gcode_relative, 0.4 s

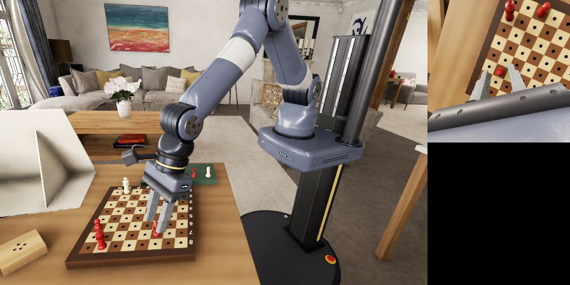R 643 227 843, 32 13 -94, 36 -93 0, 36. Base. Camera 683 601 1182, -38 -84 -39, -92 40 4

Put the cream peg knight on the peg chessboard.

G91 G1 X-24.5 Y-24.3 Z24.6 A-0.1 B0.0 C-4.5 S36.2
